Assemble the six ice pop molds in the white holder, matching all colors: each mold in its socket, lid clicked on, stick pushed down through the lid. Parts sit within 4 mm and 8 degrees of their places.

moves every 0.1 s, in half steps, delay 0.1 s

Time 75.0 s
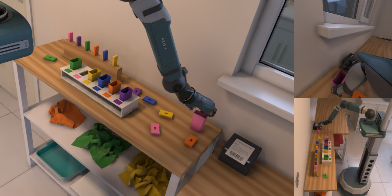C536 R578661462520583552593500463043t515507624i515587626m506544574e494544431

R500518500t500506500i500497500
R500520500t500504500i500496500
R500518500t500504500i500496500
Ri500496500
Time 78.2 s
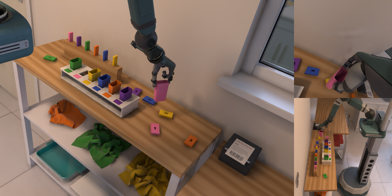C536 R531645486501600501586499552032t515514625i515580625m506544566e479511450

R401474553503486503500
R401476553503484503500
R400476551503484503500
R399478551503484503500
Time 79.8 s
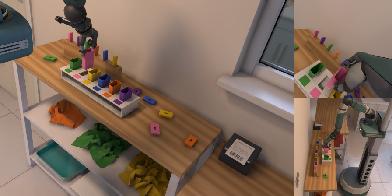C536 R455646523493600504549500587032t515515624i515580625m506544565e442507480

R489530505
hold
hold
hold
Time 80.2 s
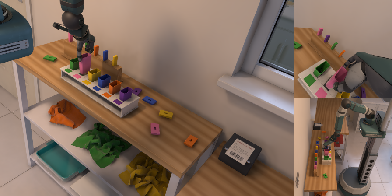C536 R453650524493600505548499588032t515515624i515580625m506544565e442511482

R500502500502500499500
R502504499504500499500
R502510499
R500518500
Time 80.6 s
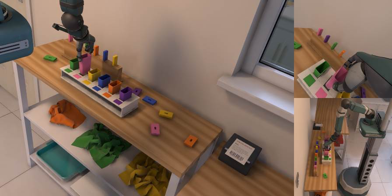C536 R454651524493600506548498588032t515515624i515580625m506544565e442512482

R500532500
R500542500
R502546499
R501542498
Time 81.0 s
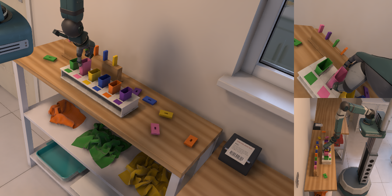C536 R454659524493600506548498588032t515515624i515580625m506544565e443520485

R502528499
R502514499
hold
hold
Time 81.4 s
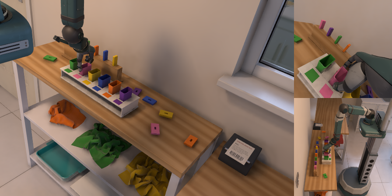C536 R454663524493600506548498587032t515515624i515580625m506544565e443523486

hold
R500502500t500503500i500497500
Rt500499500i500499500
Rt500498500i500502500
R499494498t500496500i500504500
R500472500499498498500t500496500i500504500
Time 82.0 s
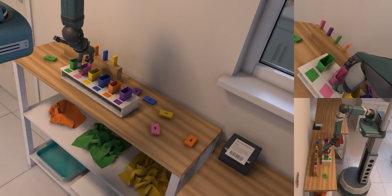C536 R454662524493600506548498588036t515513624i515584625m506544565e443523486

R504446501i500502500m500500501
R524426497498498494500t500493500i500505500m500500505
R546422493496498493500m500500506
R574440488495500489500t500495500m500500506
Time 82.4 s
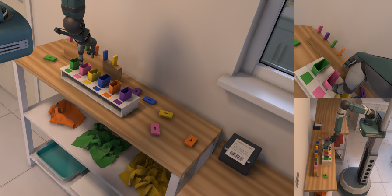C536 R459649523497600505547497588044t515507624i515588625m506544570e444510480

R594468486494502487500m500500504
R606492485493502485500m500500503
R608508484493500483500
R608520484493498483500
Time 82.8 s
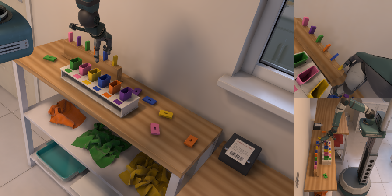C536 R479646520507600500547496588047t515504624i515589625m506544574e454509475

R606528483491496484500
R602538484489494484500
R595548484489494484500
R588562486491492484500
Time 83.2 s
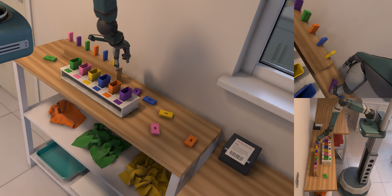C536 R500653517518598494544498590047t515504624i515589625m506544574e464518472

R574576488492492486500
R556586492492490488500
R538588493495490489500
R519576494495492491500
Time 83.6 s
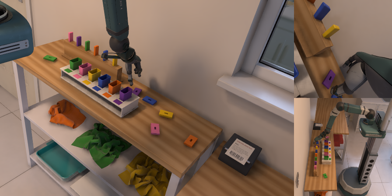C536 R513670516527596489538500593047t515504624i515589625m506544574e470536471

R508558498498494494500
R502532499
hold
R500500500500500500500
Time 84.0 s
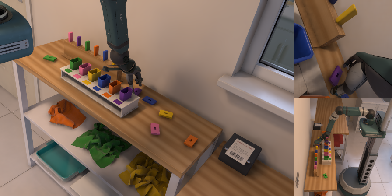C536 R514678515530595489535500594047t515504624i515589625m506544574e471545471

hold
hold
R498508501
R498516501t500505500i500494500
R500518500
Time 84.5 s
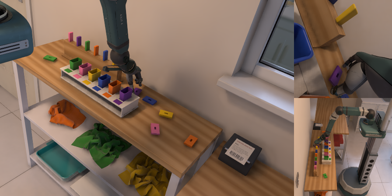C536 R514679515530595489535500594047t515504624i515589625m506544574e471546471

R501512502t500505500i500494500
R500508500t500504500i500494500
Rt500504500i500494500
Rt500504500i500495500
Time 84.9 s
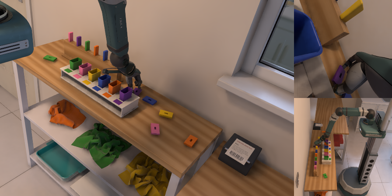C536 R514682515530595489535500594037t515510624i515581625m506544574e471548471

Rt500502500i500498500
Rt500503500m500500498
Rm500500497
R500500500501502502500i501496500m500500497
R502500499505512509500m500500497
R504500499510524518500
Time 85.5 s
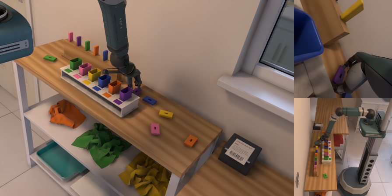C536 R514682515527596489538500592037t515510624i515580625m506544571e471548471

R506500498511530522500
R506500500510530520500i500497500
R502498499508518512500t500501500i500499500
R500498500t500499500i500501500m500500501
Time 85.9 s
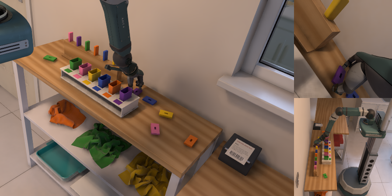C536 R515682515513599492554500584037t515510624i515580625m506544570e472547470

Rt500497500i500503500
R500500500500500500500t500496500i500504500
hold
Rt500499500i500503500m500500502
